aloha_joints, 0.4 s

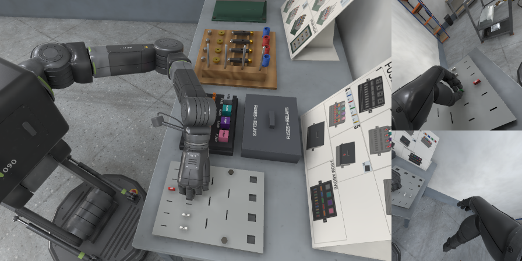R joints 143 51 -84 117 -80 98 -113, 396 -184 322, 0 0 -100, 100 0 0, 96, tips 15 -12 123, 21 106 124, 4 106 125, -13 107 122, -28 104 102. L joints 77 49 -65 103 95 -63 -28, 499 130 25, 3 -6 -100, -27 96 -7, 1, tips 15 -39 124, 24 -55 125, 6 -55 125, -10 -40 63, -21 -39 57. Torso joints 189. Base. Camera 663 -86 655, -30 51 -81, 90 43 -6
[1.340, 0.862, -1.142, 1.790, 1.663, -1.098, -0.493, 0.01, 0.015, -0.039, 0.124, 0.024, -0.055, 0.125, 0.006, -0.055, 0.125, -0.010, -0.040, 0.063, -0.021, -0.039, 0.057, 2.504, 0.895, -1.470, 2.044, -1.400, 1.715, -1.975, 1.00, 0.015, -0.012, 0.123, 0.021, 0.106, 0.124, 0.004, 0.106, 0.125, -0.013, 0.107, 0.122, -0.028, 0.104, 0.102, 0.189, 0.000, 0.000, 0.000]

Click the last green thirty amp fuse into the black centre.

[1.369, 1.011, -1.065, 1.862, 1.788, -1.180, -0.540, 0.01, 0.016, -0.048, 0.121, 0.023, -0.051, 0.124, 0.006, -0.050, 0.123, -0.010, -0.041, 0.059, -0.020, -0.040, 0.054, 2.505, 0.895, -1.469, 2.045, -1.399, 1.715, -1.974, 1.00, 0.015, -0.012, 0.123, 0.021, 0.106, 0.124, 0.004, 0.106, 0.125, -0.013, 0.107, 0.122, -0.028, 0.104, 0.102, 0.188, 0.000, 0.000, 0.000]
